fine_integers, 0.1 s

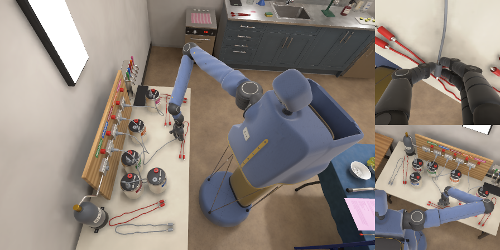R 404 -451 62, -1 1 -100, 27 -96 -1, 9, tips 0 -15 176, 15 14 178, -15 19 178. Base. Camera 657 349 1460, -21 -53 -82, -95 29 6
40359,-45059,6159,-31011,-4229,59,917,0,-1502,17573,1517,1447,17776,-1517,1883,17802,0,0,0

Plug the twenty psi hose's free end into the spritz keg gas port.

40492,-45130,7014,-31298,-2196,440,0,0,906,16333,1517,-452,16880,-1517,-204,16984,11,-4,1
